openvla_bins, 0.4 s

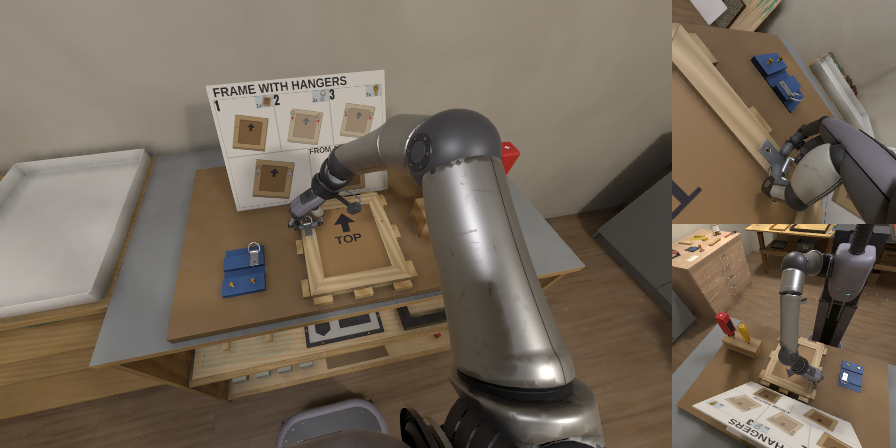R -72 10 670, 0 62 79, -97 20 -16, 7, tips 15 24 91, 15 51 91, 6 38 54, -8 36 48. Base. Head -12 52. Camera 578, 0 -62 -79

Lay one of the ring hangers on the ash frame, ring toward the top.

128 128 128 128 128 128 42 127 125 128 127 134 128 128 128 131 128 127 131 128 128 128 128 128
